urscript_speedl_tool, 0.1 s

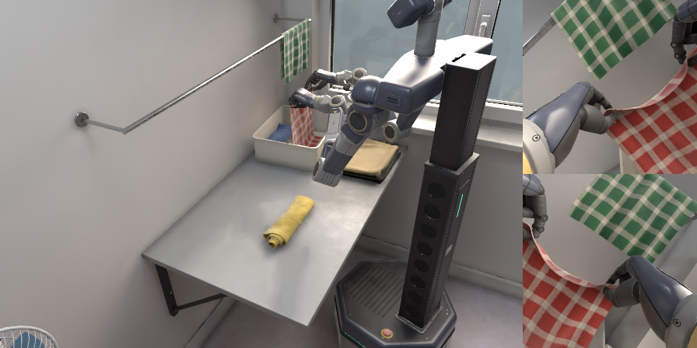R 164 768 1832, -73 66 19, -64 -75 17, 0, tips 16 42 123, 17 54 124, 7 45 63, -10 43 56, -22 42 51. L 82 768 1662, -59 66 46, 53 75 -40, 0, tips 15 -42 122, 17 -54 124, 7 -45 62, -10 -43 56, -22 -42 51. Base. Camera 1808, -4 56 83, 100 7 0

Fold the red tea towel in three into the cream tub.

speedl(in_tool([-0.008, -0.014, 0.092, 0.12, 0.06, -0.02]), a=5) # right
rq_move(255) # right
set_thumb([0.000, 0.000, 0.000]) # right
set_index([0.000, 0.000, 0.000]) # right
set_middle([0.000, 0.000, 0.000]) # right
set_ring([0.000, 0.000, 0.000]) # right
set_little([0.000, 0.000, 0.000]) # right
speedl(in_tool([-0.014, 0.008, 0.090, -0.11, 0.02, -0.04]), a=5) # left
rq_move(255) # left
set_thumb([0.000, 0.000, 0.000]) # left
set_index([0.000, 0.000, 0.000]) # left
set_middle([0.000, 0.000, 0.000]) # left
set_ring([0.000, 0.000, 0.000]) # left
set_little([0.000, 0.000, 0.000]) # left
set_base([0.000, 0.000, 0.00])
